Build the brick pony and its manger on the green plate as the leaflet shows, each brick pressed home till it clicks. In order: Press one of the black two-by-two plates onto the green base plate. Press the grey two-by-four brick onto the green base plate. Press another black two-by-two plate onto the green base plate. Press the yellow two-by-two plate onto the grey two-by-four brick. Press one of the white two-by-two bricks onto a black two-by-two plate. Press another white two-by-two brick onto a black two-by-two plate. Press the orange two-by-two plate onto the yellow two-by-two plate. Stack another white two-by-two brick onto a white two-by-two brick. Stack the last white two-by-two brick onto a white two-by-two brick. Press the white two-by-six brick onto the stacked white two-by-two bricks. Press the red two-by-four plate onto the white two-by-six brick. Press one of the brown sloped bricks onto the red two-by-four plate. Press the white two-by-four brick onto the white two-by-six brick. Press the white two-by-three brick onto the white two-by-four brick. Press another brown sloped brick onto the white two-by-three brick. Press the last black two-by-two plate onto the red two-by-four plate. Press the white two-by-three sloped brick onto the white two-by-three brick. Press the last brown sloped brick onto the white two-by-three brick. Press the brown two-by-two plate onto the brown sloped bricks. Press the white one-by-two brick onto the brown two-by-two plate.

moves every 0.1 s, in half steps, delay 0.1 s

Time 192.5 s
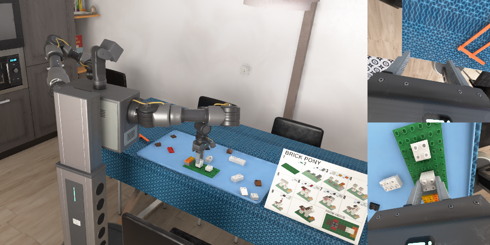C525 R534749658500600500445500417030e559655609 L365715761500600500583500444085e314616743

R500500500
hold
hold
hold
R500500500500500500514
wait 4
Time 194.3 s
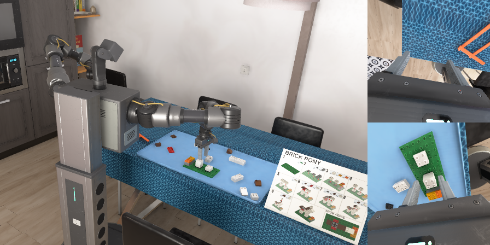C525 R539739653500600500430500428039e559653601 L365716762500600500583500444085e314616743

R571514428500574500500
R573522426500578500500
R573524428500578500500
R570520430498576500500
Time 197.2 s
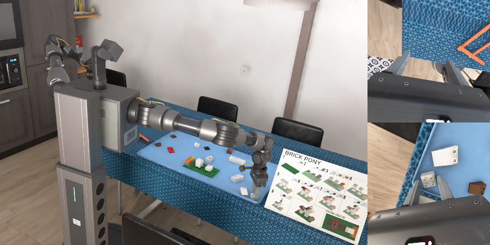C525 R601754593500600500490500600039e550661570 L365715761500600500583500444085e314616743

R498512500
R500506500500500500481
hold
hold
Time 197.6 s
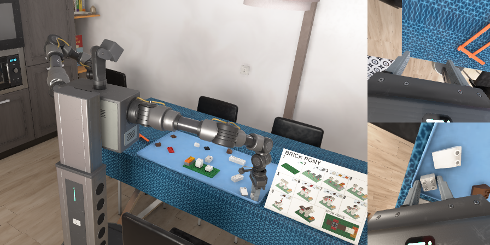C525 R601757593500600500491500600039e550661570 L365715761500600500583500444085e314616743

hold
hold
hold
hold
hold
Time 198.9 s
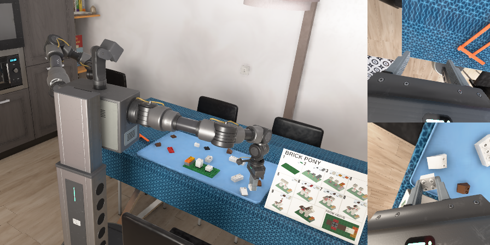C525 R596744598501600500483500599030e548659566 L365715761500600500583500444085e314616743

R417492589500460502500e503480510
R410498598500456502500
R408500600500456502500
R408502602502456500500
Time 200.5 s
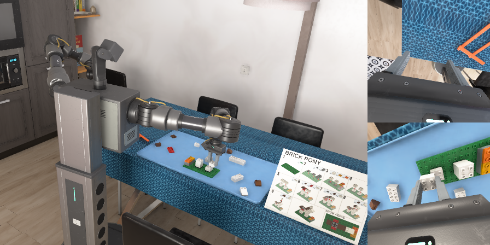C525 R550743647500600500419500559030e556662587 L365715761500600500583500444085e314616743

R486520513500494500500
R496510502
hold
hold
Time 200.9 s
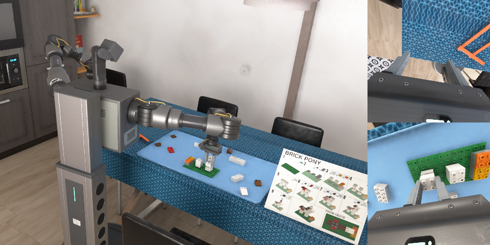C525 R548747649500600500417500555030e558662593 L365715761500600500583500444085e314616743

hold
hold
hold
R502504500
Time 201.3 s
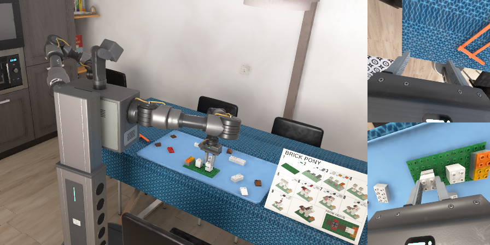C525 R548747649500600500417500555030e558662593 L365716761500600500583500444085e314616743

R502506500
R500508500
R500514500
R500518500
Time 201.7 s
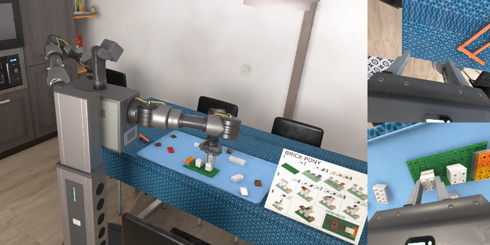C525 R548747649500600500417500555030e558663593 L365715761500600500583500444085e314616743

R500520500
hold
R498514498
R498510498
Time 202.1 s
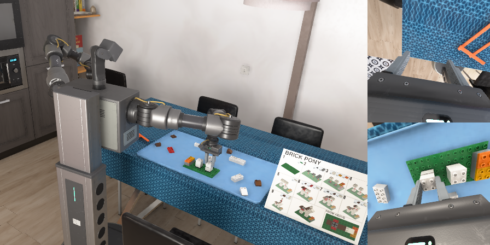C525 R548748649501600500417500555030e558663593 L365716761500600500583500444085e314616743

hold
hold
R498504498
R498500496
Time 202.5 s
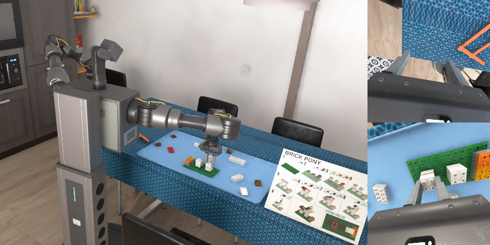C525 R548748649501600500417500555030e558663593 L365716761500600500583500444085e314616743

hold
R500502498
R500502500
R502502502
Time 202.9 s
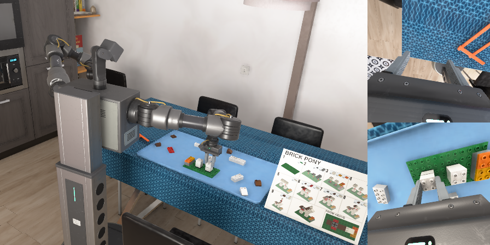C525 R548748649500600500417500555030e558663592 L365715761500600500583500444085e314616743

R500500502
R498500502
hold
R496500500
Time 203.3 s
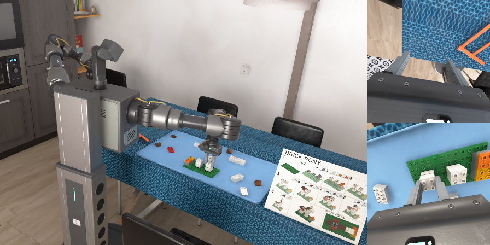C525 R548748649500600500417500555030e558663593 L365715761500600500583500444085e314616743

R498502500
R500504498
R502510498
R502516498
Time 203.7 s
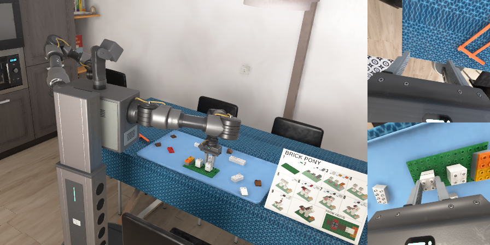C525 R547748649500600500417500555030e558663593 L365715761500600500583500444085e314616743

R502518498
R502512500
R502508500
R502504500
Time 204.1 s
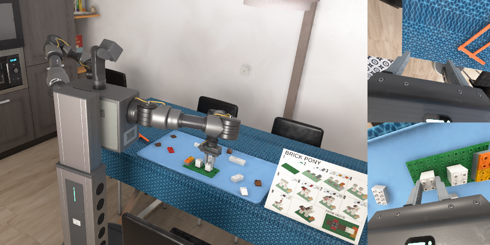C525 R547749649500600500417500555030e558663593 L365716761500600500583500444085e314616743

hold
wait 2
R500500500
hold
hold
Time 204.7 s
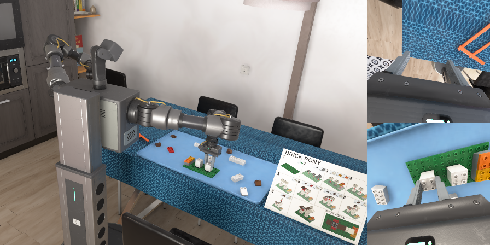C525 R547749649500600500417500555030e558663593 L365715761500600500583500444085e314616743

hold
R500500500500500500514
hold
hold
hold
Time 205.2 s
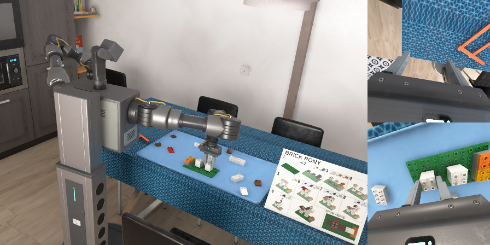C525 R547749649500600500417500555043e558663593 L365715761500600500583500444085e314616743

R500496500
R500488500
R502476500
R506464501500498500500
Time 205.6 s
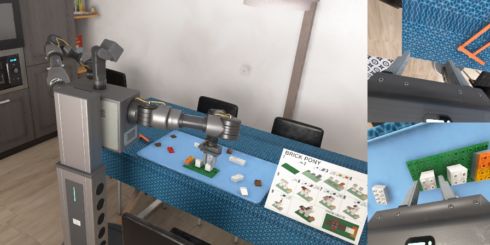C525 R547748649500600500417500555044e558663593 L365715761500600500583500444085e314616743

R508458503500494500500e500476500 Le498500500
R517464512500484500500e499472508
R530476522500468500500e502480518
R549492532498452500500e507482529
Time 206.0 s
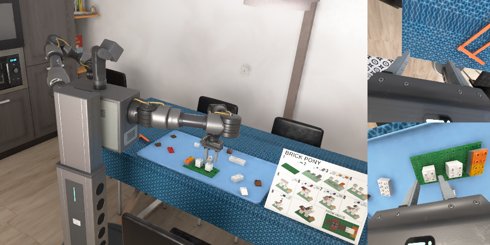C525 R549740650500600501414500551044e558659593 L365715761500600500583500444085e314616743

R564504542498436500500e507480547
R577512549500426500500e508480553
R581518552500420500500e507486559
R583522552500420500500e504488569
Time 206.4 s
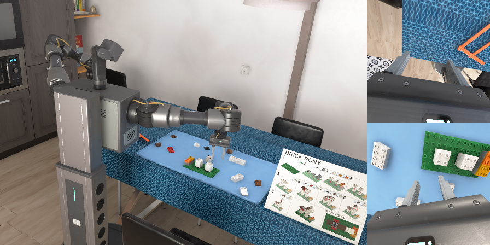C525 R561740658500600500401500512044e559655601 L365715761500600500583500444085e314616743

R581526552500420498500
R582526554502420498500
R580524554500420498500
R573524547500426498500
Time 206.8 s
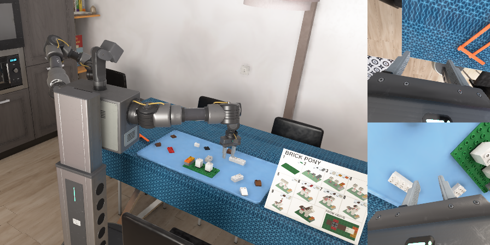C525 R578745669500600500410499457044e559654616 L365715761500600500583500444085e314616743

R562520541500436498500
R547514532500454500500
R530508522500468500500
R515504510502484498500
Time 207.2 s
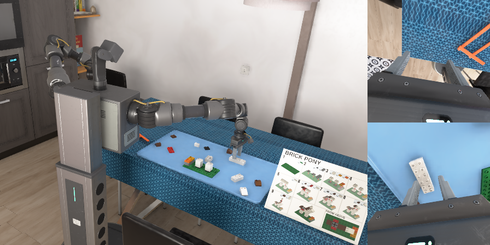C525 R591749678500600499438499422044e557656633 L365716761500600500583500444085e314616743

R506504503502494498500
hold
hold
hold
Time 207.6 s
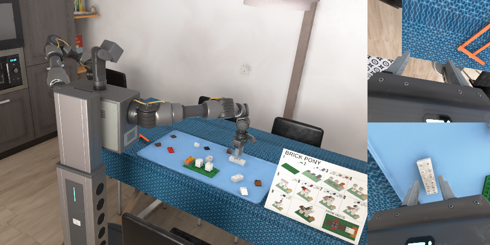C525 R593749679500600500444500417044e556656635 L365715761500600500583500444085e314616743

R498506502
R498514504
R498524504500498500500
R500528504
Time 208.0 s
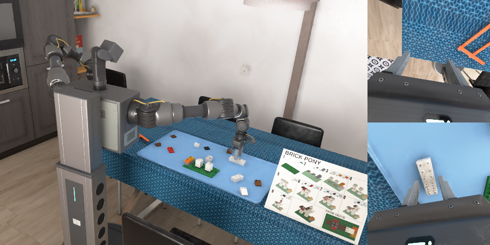C525 R593751680500600500444500417044e556657635 L365715761500600500583500444085e314616743

R500526502
R500518500e502522504
R498512500e502518502
R500506498500500500476
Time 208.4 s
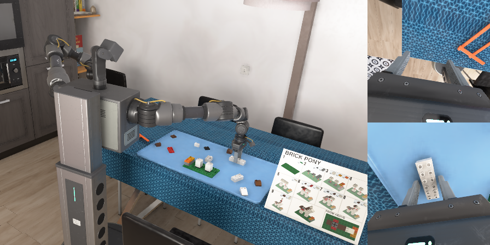C525 R593756680500600500445500417044e556661637 L365715761500600500583500444085e314616743

hold
hold
hold
R498498500
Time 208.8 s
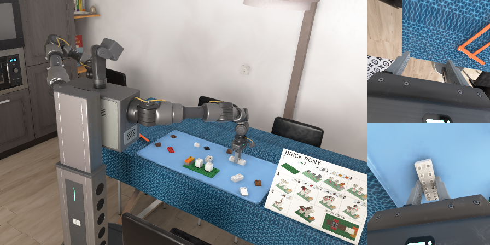C525 R593757680500600500445500417030e556662637 L365716761500600500583500444085e314615744

R491488495
R479474490
R456448477
R433430466
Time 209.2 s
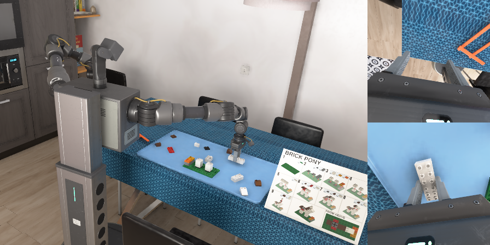C525 R590753679500600500445500417030e557660634 L365716762500600500583500444085e314615744

R410428456
R393438447
R386462443e500480415
R384482442e496486431
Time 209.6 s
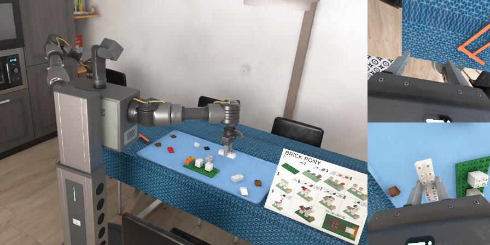C525 R572740669501600501445502417030e559654615 L365715761500600500583500444085e314615744

R384494440
R390500443
R409504453
R430510464
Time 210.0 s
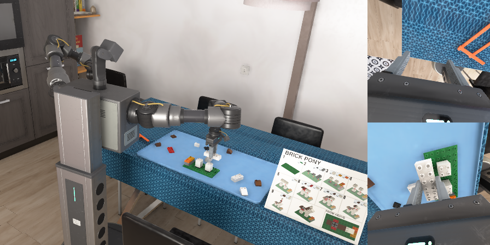C525 R549738658501600501445501417030e559653601 L365715761500600500583500444085e314616743

R454514479
R475518489
R489514495
R496506498
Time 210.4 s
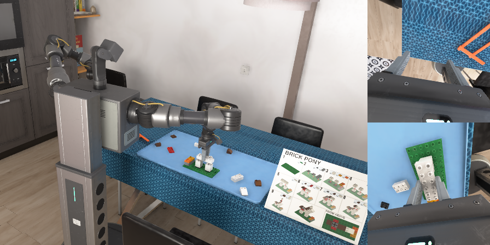C525 R541741654500600500445500417030e559655599 L365715761500600500583500444085e314616743

hold
hold
R498500502
R498502502
R498504500
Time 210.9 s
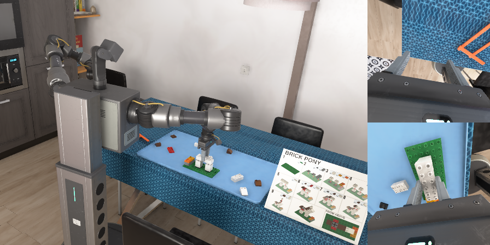C525 R541742654500600500445500417030e559655599 L365715761500600500583500444085e314616743

R498506500
hold
R500504500
hold
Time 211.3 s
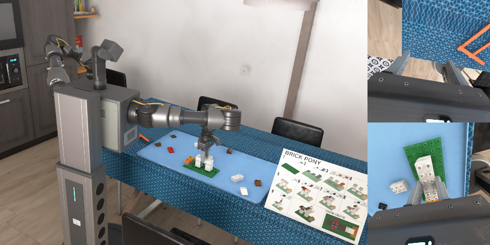C525 R540743654500600500445500417030e559655600 L365715761500600500583500444085e314616743

R500506500
R500514500
R500524500
R500526500
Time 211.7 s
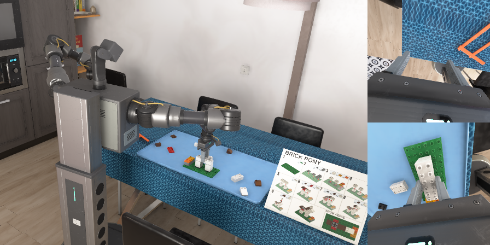C525 R541743654501600500445501417030e559655600 L365715761500600500583500444085e314616743

hold
R500512500
R500504500
R500502500
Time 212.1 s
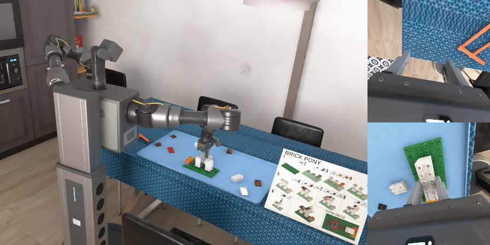C525 R541744654501600500445501417030e559656600 L365716761500600500583500444085e314616743

hold
hold
R500500500500500500500
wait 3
R500500500500500500514
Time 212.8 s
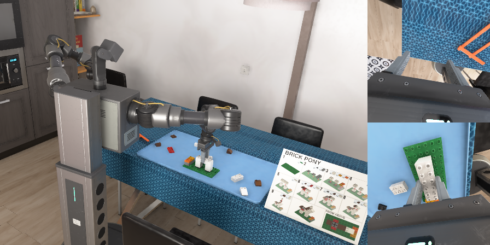C525 R541744654500600500445500417030e559656600 L365715761500600500583500444085e314616743

hold
hold
hold
hold
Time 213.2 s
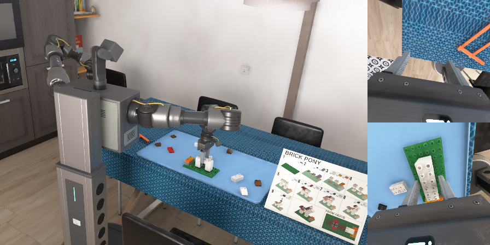C525 R541744654500600500445500417044e559656600 L365715761500600500583500444085e314616743

R500490500
R498480500
R496464502
R493450507500502502486
R479456524500510502500e501472526
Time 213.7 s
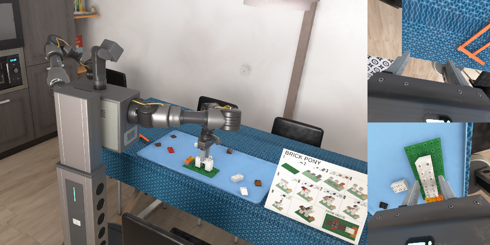C525 R540740654500600500445500417044e559655599 L365715761500600500583500444085e314616743

R463474540500516500500e501466559
R447490558498524500500e502456589
R433500575500530500500e495458614
R421506588500534500500
